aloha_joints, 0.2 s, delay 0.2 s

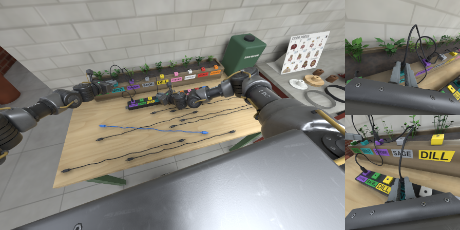R joints 70 31 -115 91 15 -34 -95, 670 -101 58, 79 44 -43, 49 -87 0, 12. L joints 75 30 -100 67 -2 -4 -94, 796 160 136, 75 -52 -41, -57 -82 0, 12. Torso joints 747. Base. Camera 117 -22 631, 53 -17 -83, -31 -95 0
[1.309, 0.531, -1.751, 1.175, -0.039, -0.075, -1.634, 0.11, 1.230, 0.536, -2.003, 1.597, 0.269, -0.588, -1.655, 0.11, 0.747, 0.000, 0.000, 0.000]

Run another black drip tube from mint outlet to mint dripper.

[1.310, 0.531, -1.752, 1.175, -0.046, -0.075, -1.631, 0.25, 1.228, 0.535, -2.003, 1.596, 0.273, -0.588, -1.658, 0.21, 0.747, 0.000, 0.000, -0.001]
